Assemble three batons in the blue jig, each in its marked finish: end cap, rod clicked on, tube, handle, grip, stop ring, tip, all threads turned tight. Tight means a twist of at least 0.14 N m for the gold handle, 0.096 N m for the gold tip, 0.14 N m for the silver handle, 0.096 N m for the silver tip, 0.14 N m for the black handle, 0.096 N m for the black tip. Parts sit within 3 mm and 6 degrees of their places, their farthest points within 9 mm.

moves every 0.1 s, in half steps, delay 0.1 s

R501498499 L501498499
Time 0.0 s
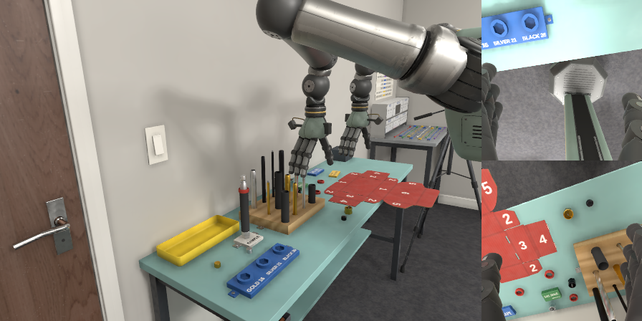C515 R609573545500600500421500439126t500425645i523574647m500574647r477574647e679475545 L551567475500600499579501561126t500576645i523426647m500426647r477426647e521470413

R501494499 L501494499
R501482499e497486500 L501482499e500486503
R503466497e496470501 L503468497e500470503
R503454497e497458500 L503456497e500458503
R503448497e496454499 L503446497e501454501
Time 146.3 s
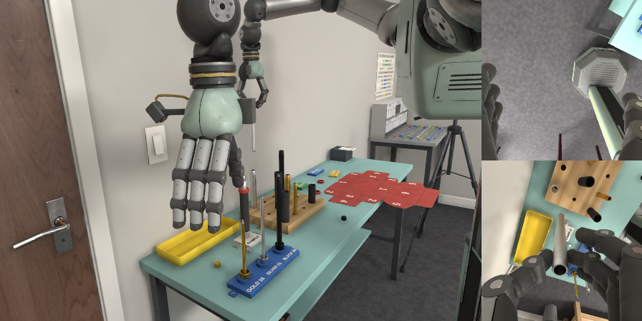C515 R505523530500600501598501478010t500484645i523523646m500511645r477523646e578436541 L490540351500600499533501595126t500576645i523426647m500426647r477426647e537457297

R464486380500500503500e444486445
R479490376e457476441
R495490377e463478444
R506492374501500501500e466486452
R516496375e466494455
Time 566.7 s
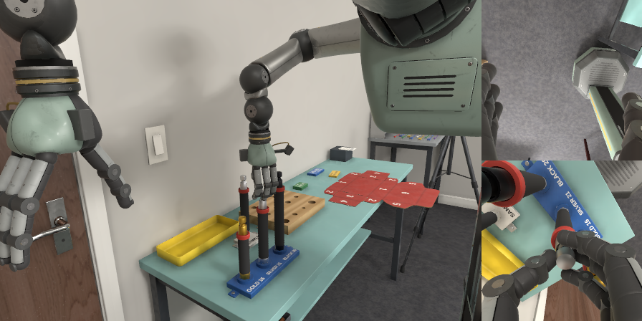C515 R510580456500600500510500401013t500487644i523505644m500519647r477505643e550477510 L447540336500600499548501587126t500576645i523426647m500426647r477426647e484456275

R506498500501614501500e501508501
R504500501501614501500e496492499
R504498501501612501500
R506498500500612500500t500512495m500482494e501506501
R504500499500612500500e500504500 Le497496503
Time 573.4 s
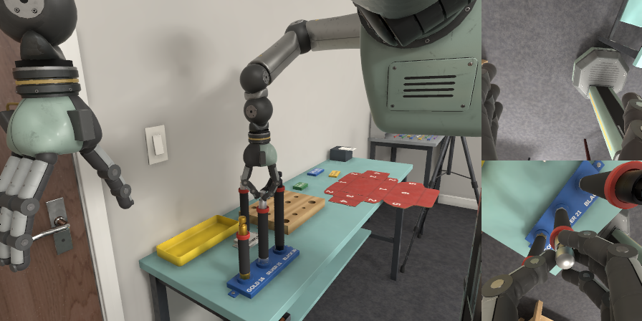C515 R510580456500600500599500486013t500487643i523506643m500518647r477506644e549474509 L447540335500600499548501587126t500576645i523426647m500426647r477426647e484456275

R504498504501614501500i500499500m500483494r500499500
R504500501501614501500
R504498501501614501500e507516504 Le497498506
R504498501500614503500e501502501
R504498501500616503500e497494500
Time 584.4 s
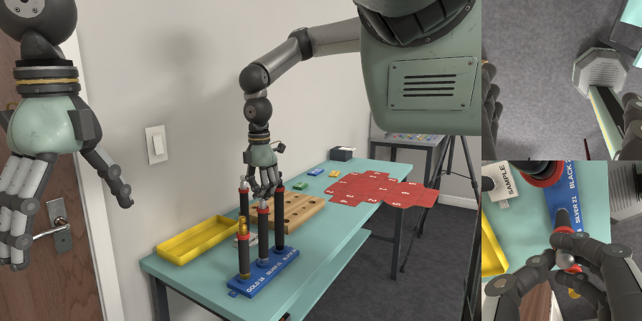C515 R510581456501600500567499426013t500487645i523498639m500517646r477498639e549478509 L447540336500600499548501587126t500576645i523426647m500426647r477426647e484455275

R503498500501514501500
R503498500501514501500
R504498501500514500500
R503498503499512501500
R501498501499508501500
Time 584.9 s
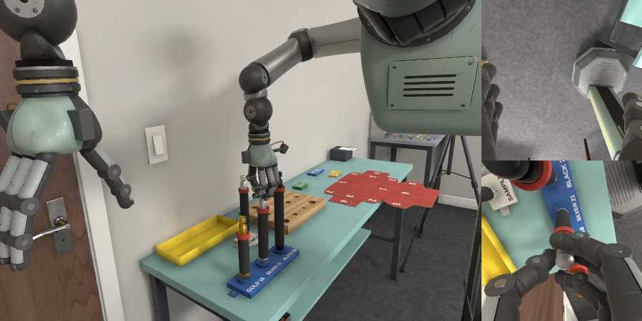C515 R510581456501600500558499418013t500487645i523498639m500518646r477498639e550478510 L447540335500600499548501587126t500576645i523426647m500426647r477426647e484455275

R503498500500506500500
hold
R503498500501504501500
R503498500501506501500
R504498501500506500500
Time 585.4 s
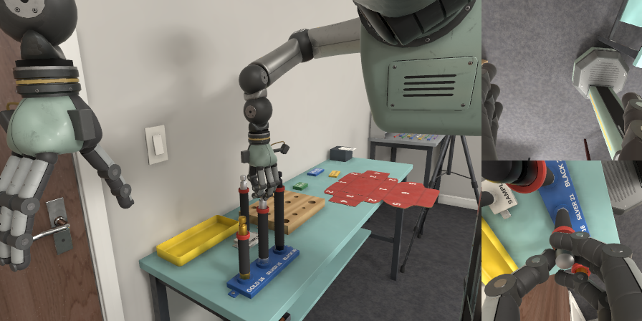C515 R510581456501600500554500416013t500487645i523498639m500518646r477498639e550479510 L447540336500600499549501587126t500576645i523426647m500426647r477426647e484455275

R504498501500506500500
R504498501500506500500
hold
R501498501500506500500
R503498500500500500500
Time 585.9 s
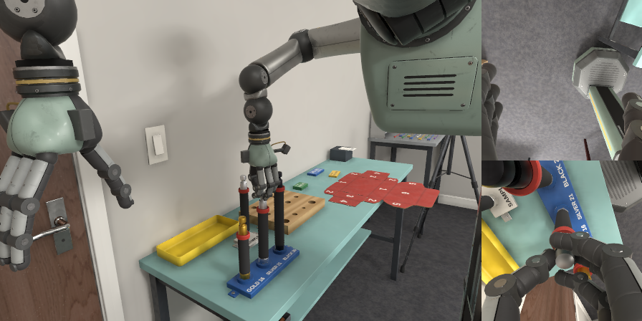C515 R510581456501600500550499414013t500487645i523498639m500518646r477498639e550479510 L447540336500600499548501587126t500576645i523426647m500426647r477426647e484455275

hold
hold
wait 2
Rt500499500m500486495
Rt500499500m500498500
Ri500501500m500501500r500501500
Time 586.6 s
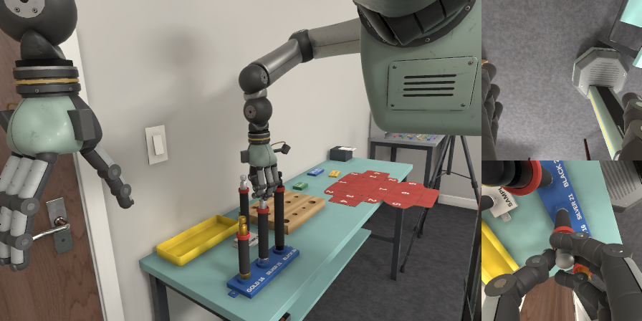C515 R510580456501600500551499414014t500485646i523498639m500517646r477498639e550479510 L447540336500600499548501587126t500576645i523426647m500426647r477426647e484455275

Rt500502499
Rt500501499i500502500m500502500r500502500
R504498501i500502500r500502500
R504488501t500496500i500505501m500504500r500505501
R503474500t500490499i500515505m500509500r500514505e497468497
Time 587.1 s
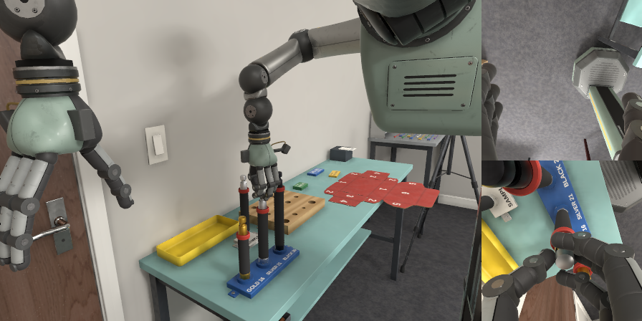C515 R510580456501600500551499414019t500484646i523500639m500521646r477500639e550478510 L447540336500600499548501587126t500576645i523426647m500426647r477426647e484455275

R504450499t500486499i500520506m500512500r500520506e499444499
R507428496t500487499i500522505m500512500r500522505e503426497
R518414487t500489500i500520503m500512500r500520503e506412491
R530410479t500492500i500515502r500515502e510404487
R538418473500500500500m500504500e514420489
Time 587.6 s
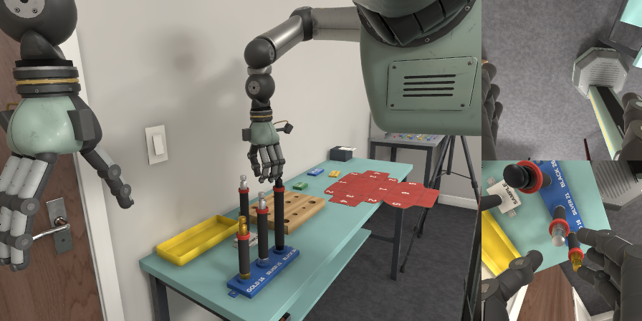C515 R513561453501600500551500414051t500468645i523528646m500537646r477528646e551457508 L447540336500600499548501587126t500576645i523426647m500426647r477426647e484455275

R544436470
R538464473500500500500m500499500
R528490480499500501500m500498500r500501500
R518508487m500497500
R510516496500500500500m500497500
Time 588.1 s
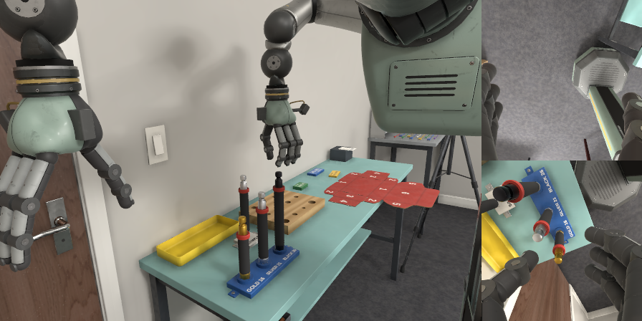C515 R521553447500600500551500414053t500466645i523532647m500537646r477532646e553451507 L447540336500600499548501587126t500576645i523426647m500426647r477426647e484455275

R504512499m500497500
R503504500m500497500
hold
hold
hold
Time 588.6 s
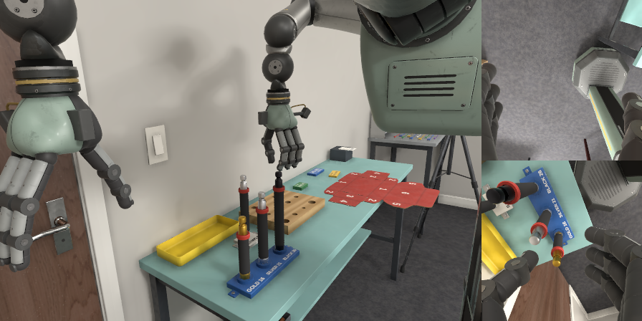C515 R522554447500600500551500414050t500465645i523532647m500533646r477532646e552452507 L447540335500600499548501587126t500576645i523426647m500426647r477426647e484455275

hold
hold
hold
hold
hold
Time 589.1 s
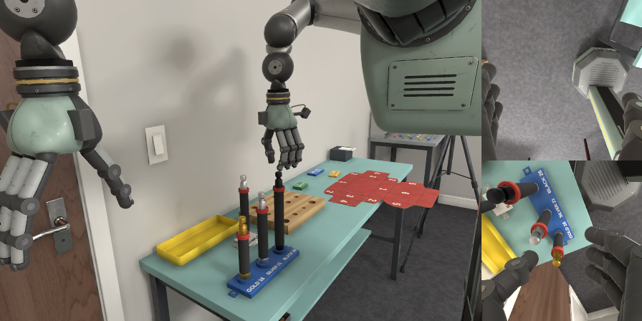C515 R521554447500600500551500414050t500465645i523532647m500533646r477532646e552452507 L447540336500600499548501587126t500576645i523426647m500426647r477426647e484455275

hold
hold
hold
hold
hold
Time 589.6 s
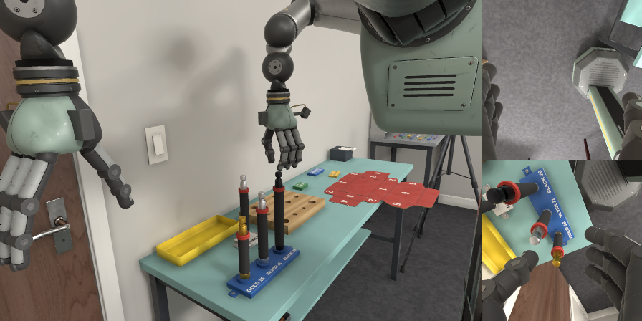C515 R521554447500600500551500414050t500465645i523532647m500533646r477532646e552452507 L447540335500600499548501587126t500576645i523426647m500426647r477426647e484455275

done
